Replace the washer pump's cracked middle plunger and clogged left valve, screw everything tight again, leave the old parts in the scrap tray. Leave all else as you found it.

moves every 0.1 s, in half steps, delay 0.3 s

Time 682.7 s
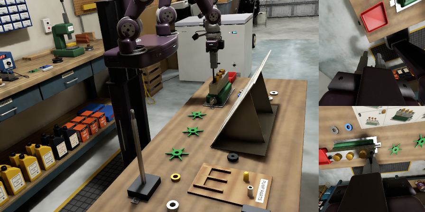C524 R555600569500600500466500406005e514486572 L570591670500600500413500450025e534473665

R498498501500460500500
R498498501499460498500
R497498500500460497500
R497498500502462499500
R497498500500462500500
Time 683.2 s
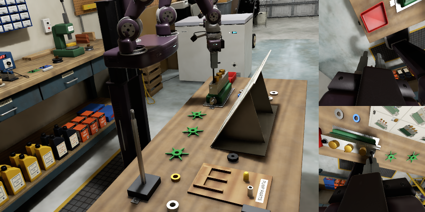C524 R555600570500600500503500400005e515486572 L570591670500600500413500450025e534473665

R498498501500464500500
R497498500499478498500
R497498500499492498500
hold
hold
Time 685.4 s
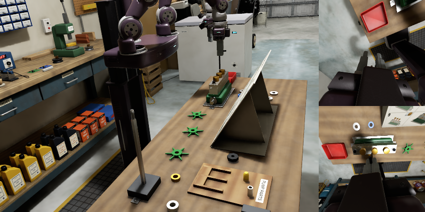C524 R568592596500600499463499407005e517489586 L570591670500600500413500450025e534473665

R507500518502514499500
R501498507502506499500
R498498501
hold
hold
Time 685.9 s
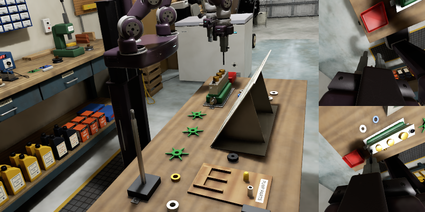C524 R575592610500600500432500427005e521494593 L570591670500600500413500450025e534473665

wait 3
R497514500
R496528501
R496530501
R497522500
R497514500
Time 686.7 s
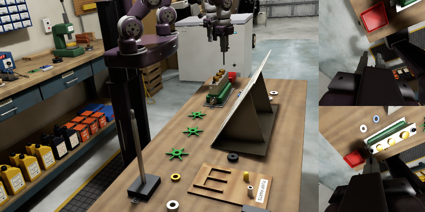C524 R575594610500600500431500427005e521495594 L570591670500600500413500450025e534473665

R497508500
hold
R499500498
hold
hold
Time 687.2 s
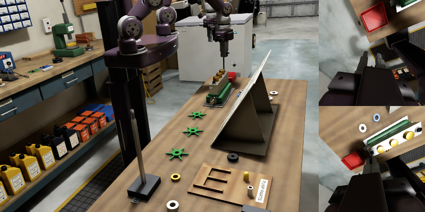C524 R575599610500600500431500427005e523498594 L570591670500600500413500450025e534473665

hold
R499496498500486500500
R499494498500470500500
R497494500500466500500
R497496500500468500500
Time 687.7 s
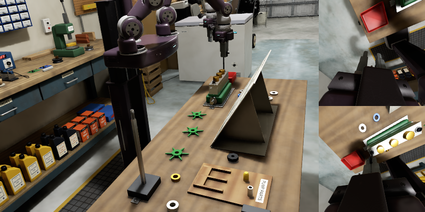C524 R575599610500600500431500427005e523498594 L570591670500600500413500450025e534473665

R497498500500480500500
R497502500
R497504500
R497504500500496497500
R499502498500482497500
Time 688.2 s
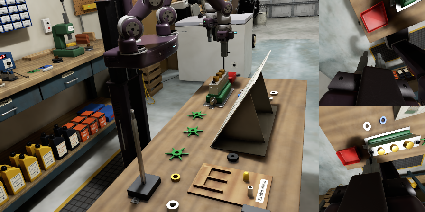C524 R575599610500600500452500412005e523498594 L570591670500600500413500450025e534473665

R499500498500468500500
R499498498500462500500
R497498500499462498500
R497498500499460498500
R497498500500460500500
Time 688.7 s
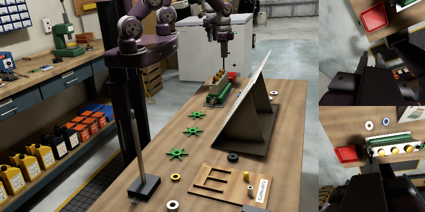C524 R575600611500600500463500407005e524498594 L570591670500600500413500450025e534473665

R499498498500460500500
R497498500500460500500
R497498500499460498500
R497498500499462498500
R497498500500462500500
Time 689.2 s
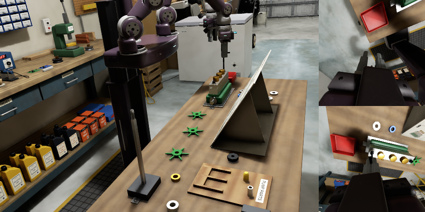C524 R575600611500600500499500400005e524498595 L570591670500600500413500450025e534473665

R497498500500464500500
R497498500500476500500
hold
hold
R495478497500504500500
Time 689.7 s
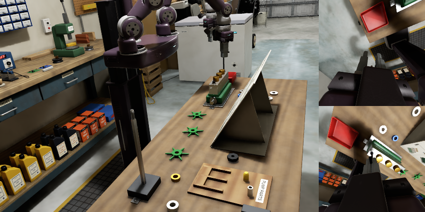C524 R575600611500600500534500406005e524498595 L570591670500600500413500450025e534473665

R488456489500508500500
R465448464500514500500
R441454440500520500500
R421468420500524500500
R413478409498526501500 L498498494500504500500
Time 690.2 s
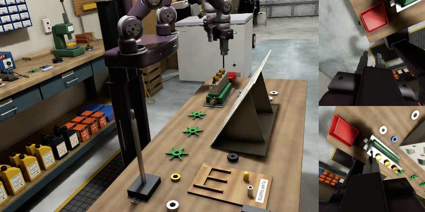C524 R574596610500600500536500407005e522495594 L570591670500600500413500450025e534473665

R407484405498528504500 L499506477500522500500
R406486404498528504500 L500514456500546500500
R407486403498528501500 L501522432500572500500
R407486403498528501500 L502528413499590498500
R406486404498528501500 L501530403499598498500
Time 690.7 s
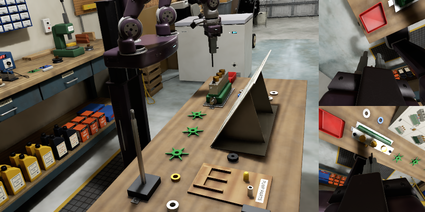C524 R555588590501600501515501401005e507480582 L570591668500600500410500456025e535474664

R407486405497528503500e439474467 L501530401499600498500
R407486405497528503500 L503532399499604498500
R407488405498528501500 L503532399497604500500
R411488410498526501500 L501532401497602500500
R416488416498524504500 L501532403497602500500
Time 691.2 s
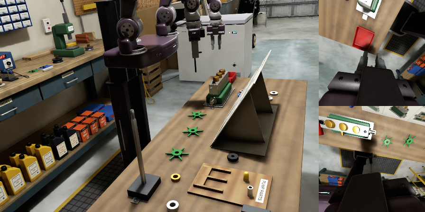C524 R531584564501600501490501401005e489471571 L571599646500600501406499533025e542478652

R430490430498520504500 L502530411497594500500
R447492448497516503500 L502524421497582500500
R466494468497510503500 L502518442497562500500
R482496484497506503500 L501512463497540500500
R491498495 L499506480497522500500
